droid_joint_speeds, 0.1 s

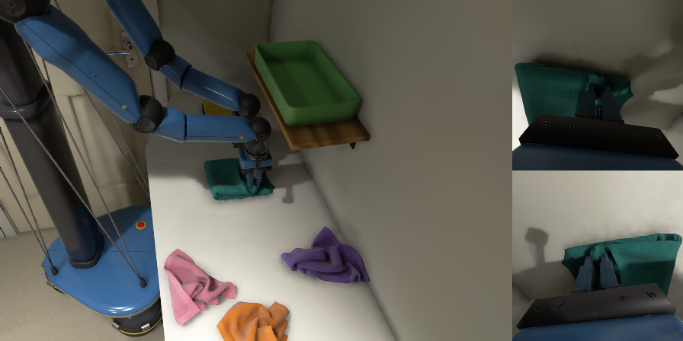R joints -13 27 53 0 -80 -90, 572 -103 841, 0 0 -100, -98 -22 0, 15. L joints -23 27 53 0 -80 -54, 544 17 841, 0 1 -100, 97 22 0, 14. Torso joints 796. Base. Camera 493 -983 1759, 7 71 -70, 100 -3 7

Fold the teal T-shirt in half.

[0.02, 0.13, -0.15, 0.00, 0.03, -0.02, 0.42, 0.10, 0.08, -0.09, 0.08, 0.05, -0.11, 0.42, 0.000, 0.000, 0.000, 0.00]
